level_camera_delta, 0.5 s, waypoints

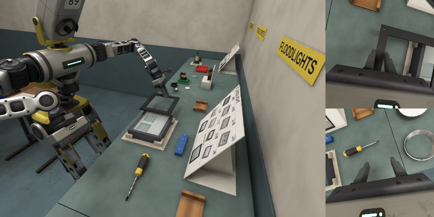R -224 421 396, 52 82 -24, -42 0 -91, 60. L 41 470 981, 46 87 -15, -32 1 -95, 24. Base. Camera 566, 2 50 86, 100 -4 0

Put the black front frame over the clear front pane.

R500500500 L466495387499501501476 B500500500
